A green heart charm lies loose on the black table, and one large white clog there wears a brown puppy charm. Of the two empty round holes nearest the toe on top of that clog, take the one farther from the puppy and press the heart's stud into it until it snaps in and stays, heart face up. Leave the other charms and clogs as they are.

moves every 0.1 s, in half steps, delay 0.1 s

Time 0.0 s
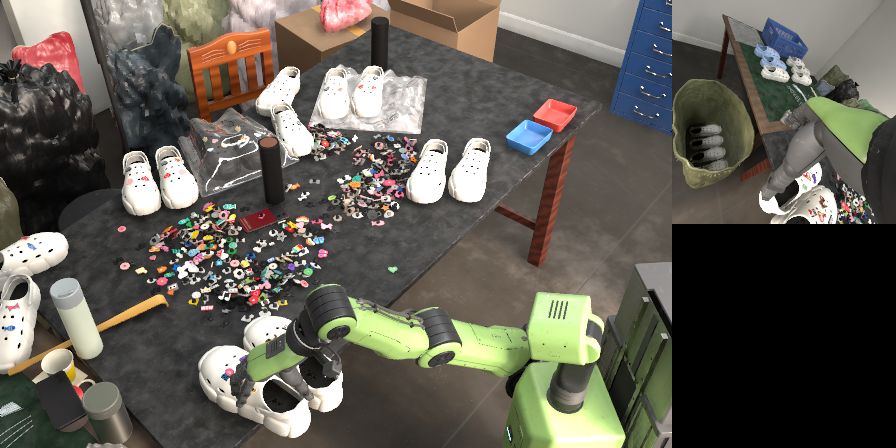C542 R469755422500600500400500495096t515488623i521606624m504606625r487607622e540755453

hold
Rm500498500
Ri498500500m500481499r500489501
Ri496500500m500456485r500458494
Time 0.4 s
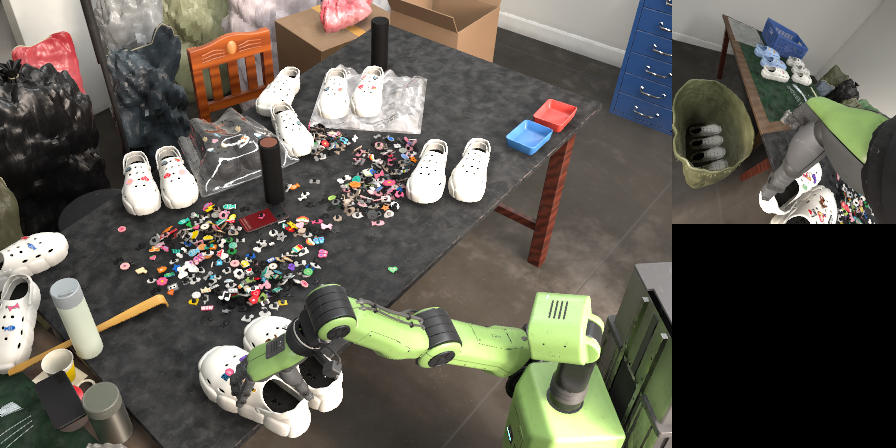C542 R469755422500600500400500496096t515488623i521606624m504601625r487604622e540755453

Ri495500500m502445462r502437467
Rm502459456r503449447
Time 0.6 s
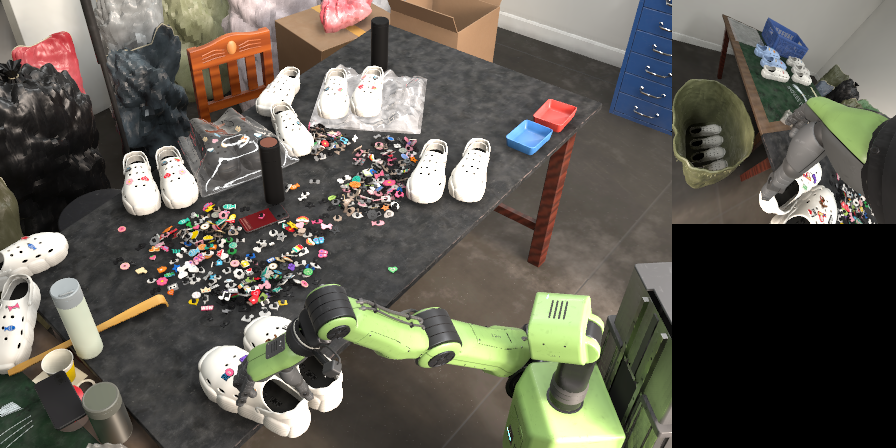C542 R469755422500600500400500496080t515488623i517606624m504561609r488563614e540755453

Ri498500500m502482469r502478457
Rr501496479
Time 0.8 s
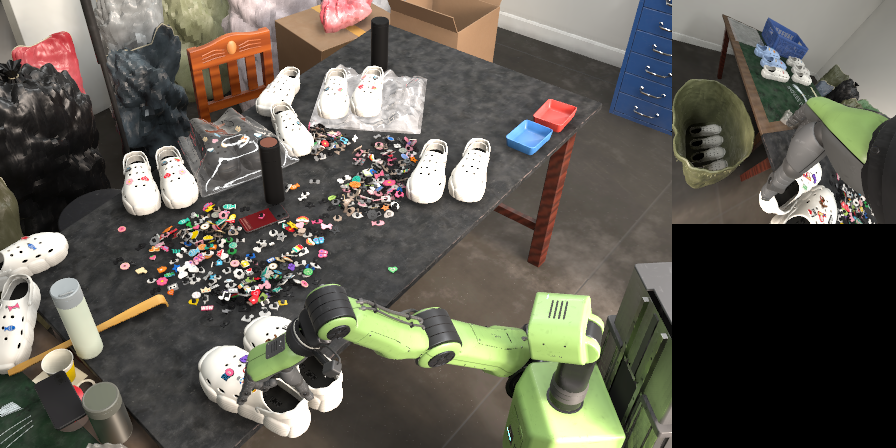C542 R469755422500600500400500496071t515488623i516604624m506544581r490540574e540755453

Rm500499494r500499493
Rm500500495r500500495
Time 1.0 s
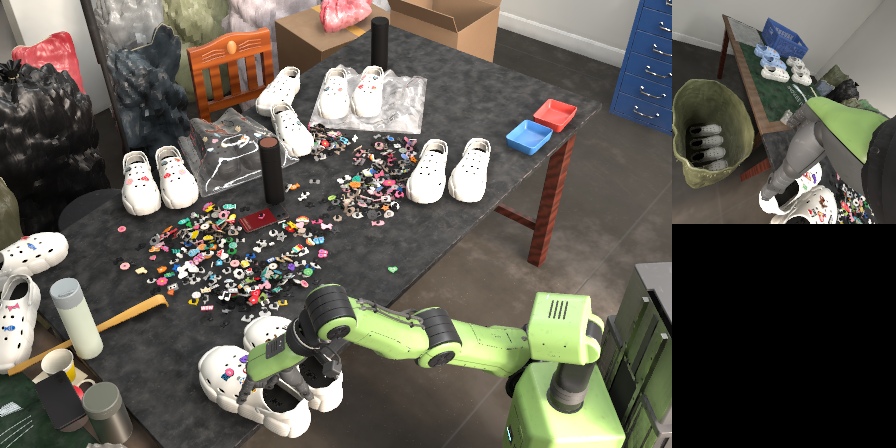C542 R469755422500600500400500496071t515488623i516605624m506543578r490539570e540755453

R500498500
R500492500e500492500
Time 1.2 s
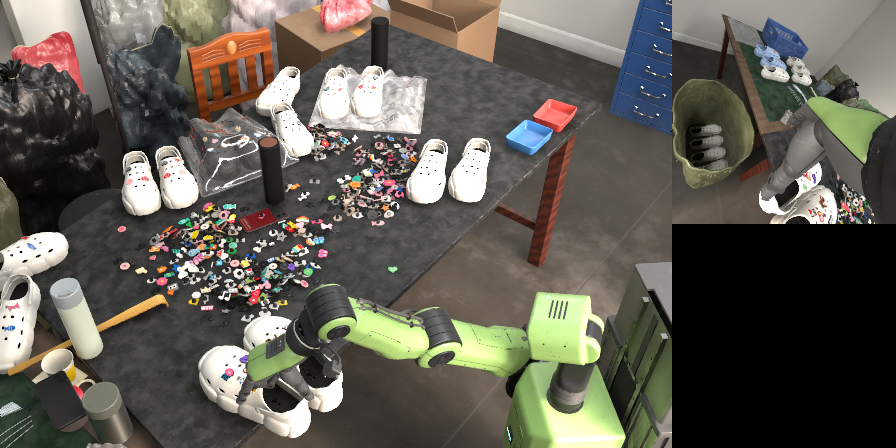C542 R469755422500600500400500496072t515488623i515605624m506543574r490540566e540755453

R500482500e500482500
R500472500e500472500
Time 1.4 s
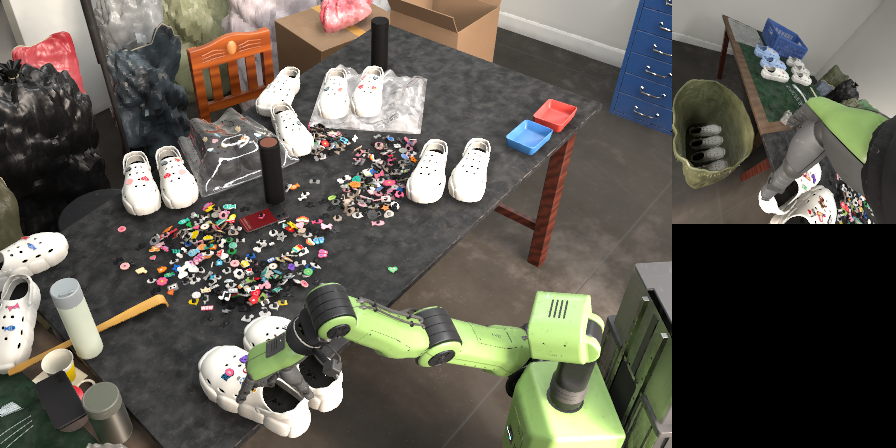C542 R469753423500600500400500495072t515488623i515605624m506543574r490540566e540753453

R500464500e500464500
R500456500e500458500
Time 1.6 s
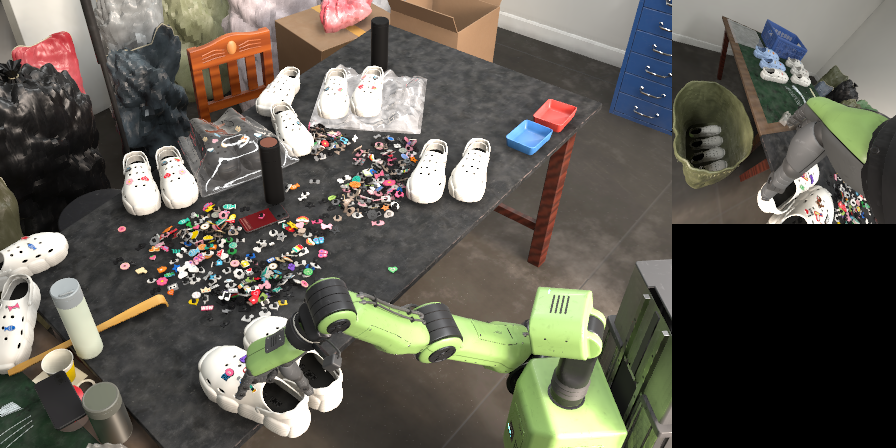C542 R469749423500600500400500495072t515488623i515605624m506543574r490540566e540749453

R498450499e503452500
R498444499e504450501
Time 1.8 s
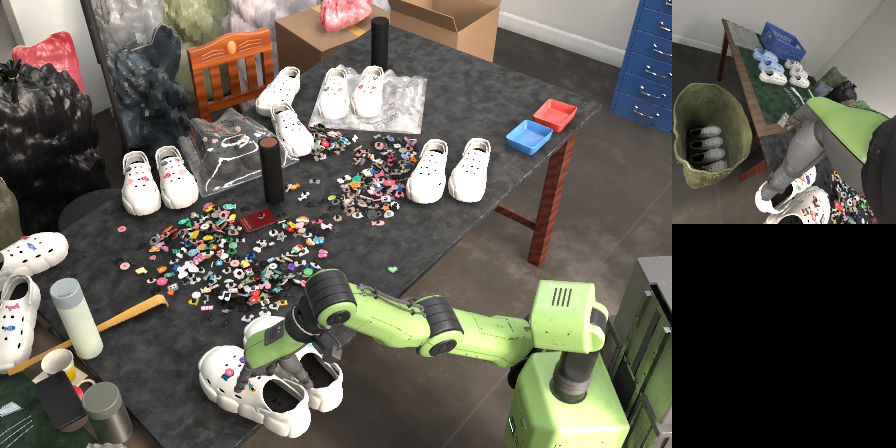C542 R469744423500600500400500495072t515488623i515605624m506543574r490540566e540744453

R498446499e504452501
R498450499e503454500
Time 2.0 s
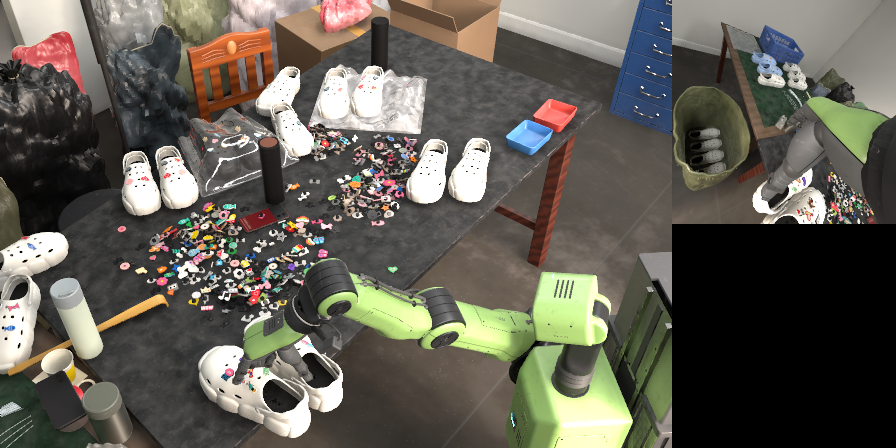C542 R469738423499600500400499496072t515488623i515605624m506543574r490540566e540739453

R498454499e500456500
R498452499e502454501
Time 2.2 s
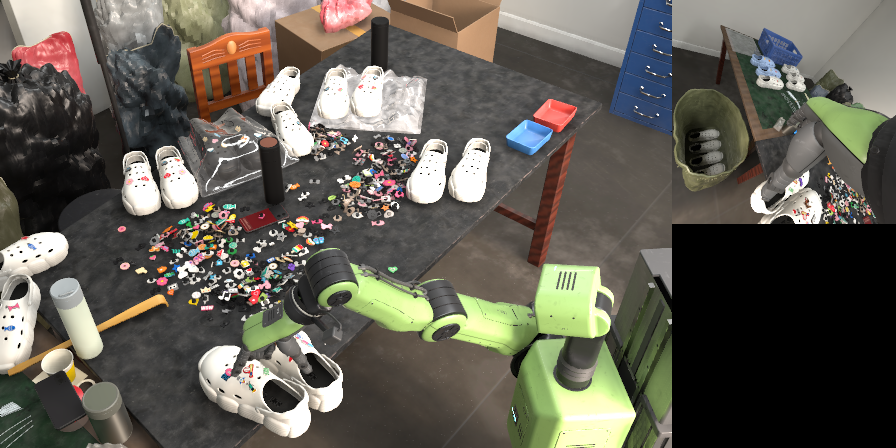C542 R469733423499600500400499496072t515488623i515605624m506543574r490540566e540734453

R498452499e502454501
R498452499e502454501
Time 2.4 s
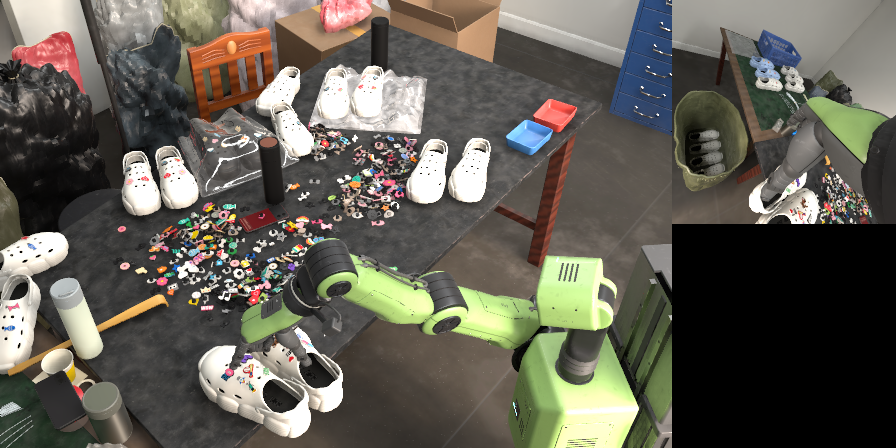C542 R469728423499600500400499496072t515488623i515605624m506543574r490540566e540729453

R497452498e500456500
R497452498e500456500
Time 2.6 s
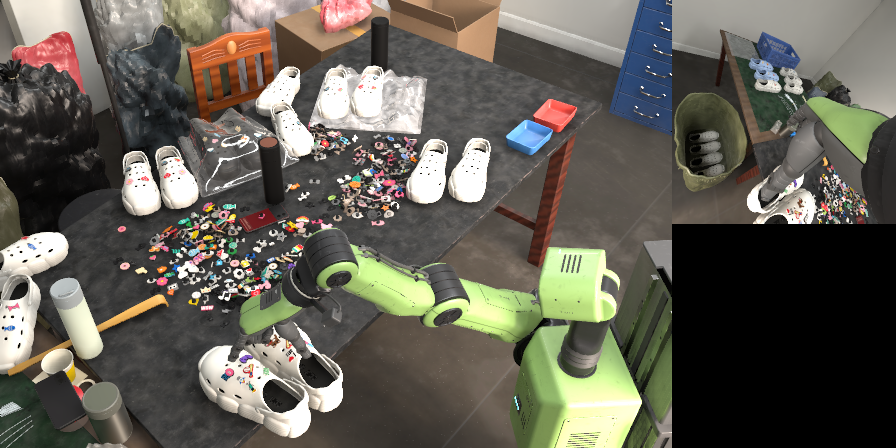C542 R469723423499600500400499496072t515488623i515605624m506543574r490540566e540724453

R498452499e500454500
R498452499e502454501
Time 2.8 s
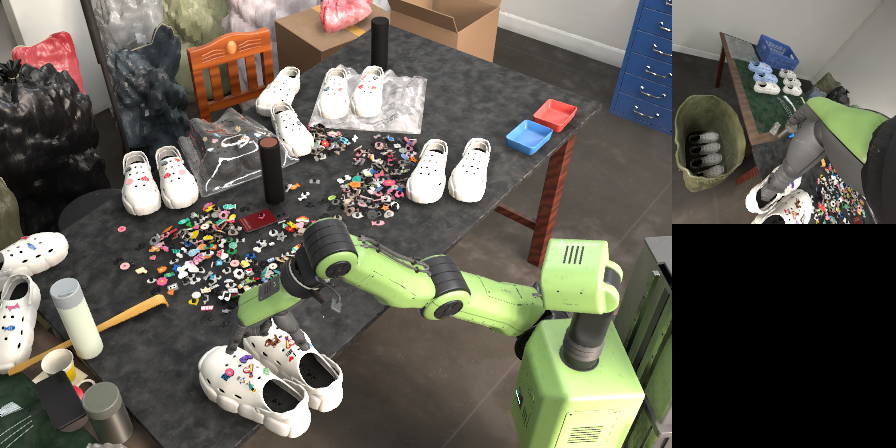C542 R469718423499600500400499496072t515488623i515605624m506543574r490540566e540719453

R498454499e500454500
R498454499e500456500
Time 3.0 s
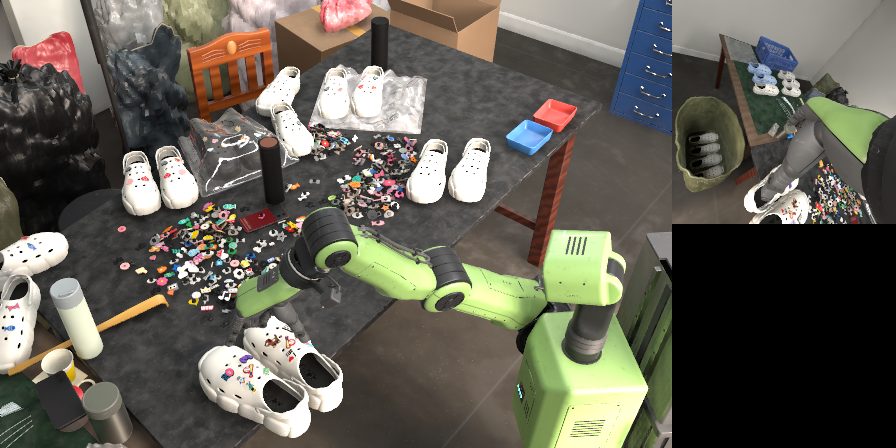C542 R469713423499600500400499496072t515488623i515605624m506543574r490540566e540714453

R498452499e502454501
R498452499e500454500
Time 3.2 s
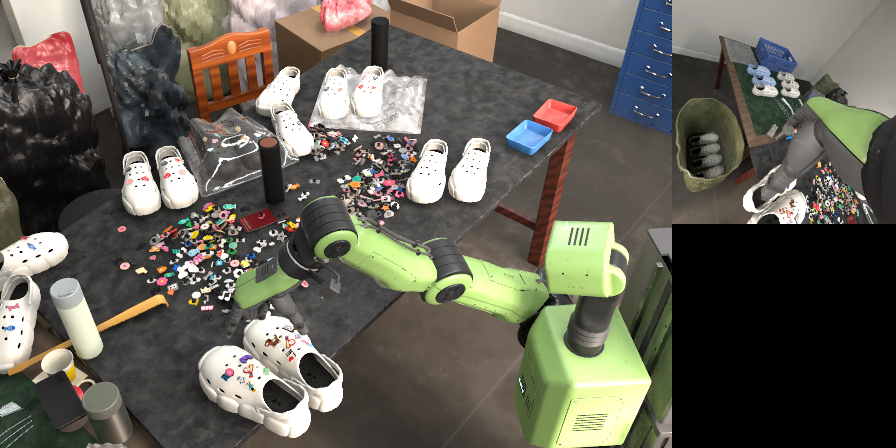C542 R469708423499600500400499496072t515488623i515605624m506543574r490540566e540709453

R498452499e500456500
R498450499e502454501
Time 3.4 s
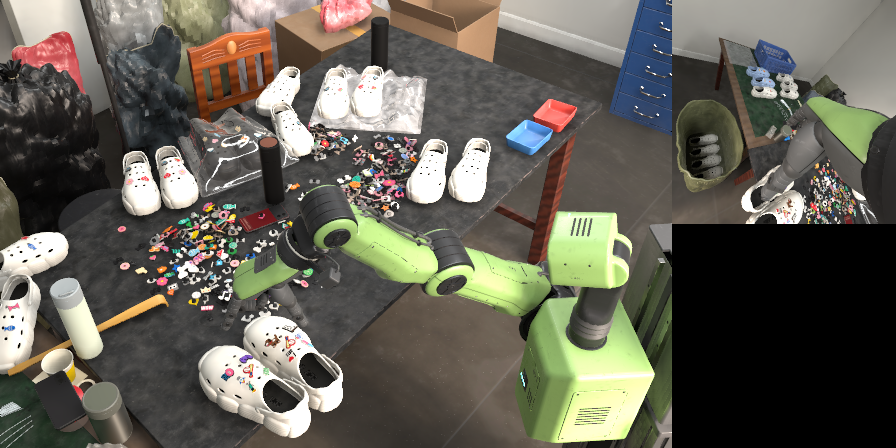C542 R469703423499600500400499496072t515488623i515605624m506543574r490540566e540704453

R498452499e502454501
R498452499e502454501
